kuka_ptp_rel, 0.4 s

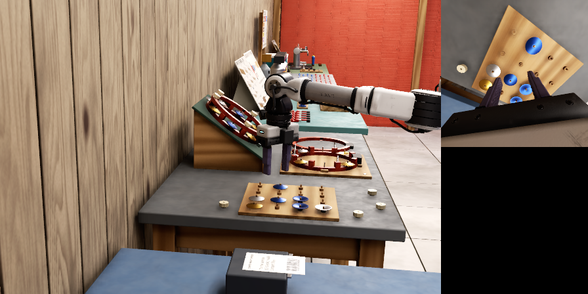R joints -64 99 86 89 81 94 23, 766 180 90, 1 -1 -100, -75 -66 0, 54. Torso joints 560. Base. Camera 798 1612 490, 8 -97 -23, -100 -9 1

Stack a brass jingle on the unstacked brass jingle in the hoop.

PTP_REL {A1 4.09, A2 -1.41, A3 2.27, A4 -18.06, A5 2.22, A6 0.02, A7 14.26}
